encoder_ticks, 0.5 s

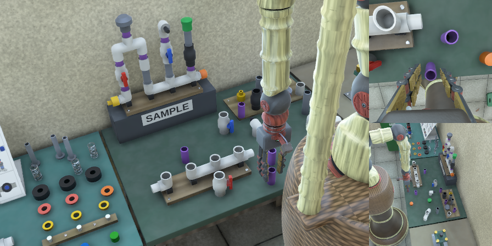R joints -12 16 64 103 0 -3 13, 329 66 60, -1 0 -100, 0 -100 0, 44. Torso joints 410. Base. Camera -493 565 1087, 73 -21 -65, -34 -94 -9
1908,2233,2778,3221,2042,2013,2195,44,410,0,0,2048

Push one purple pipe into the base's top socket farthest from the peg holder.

1908,2241,2781,3213,2046,2008,2192,0,410,0,0,2048
